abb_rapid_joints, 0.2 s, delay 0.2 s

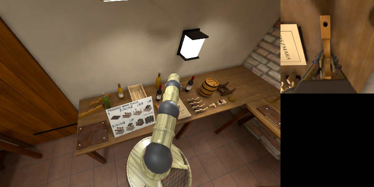R joints 68 77 12 34 -12 50 -120, 304 -807 853, -11 -18 -98, 86 -51 0, 22. Torso joints 379. Base. Camera 27 121 1868, 42 -49 -76, -76 -65 0
MoveAbsJ [68.3,76.8,12.3,34.4,-12.5,49.5,-120.0], vmax, fine, tool0;
g_MoveTo 21.7;
Set_torso [379.4];
Set_base [0.0,0.0,0.0];

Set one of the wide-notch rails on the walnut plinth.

MoveAbsJ [68.2,73.6,13.0,36.6,-12.4,49.9,-120.1], vmax, fine, tool0;
g_MoveTo 0.0;
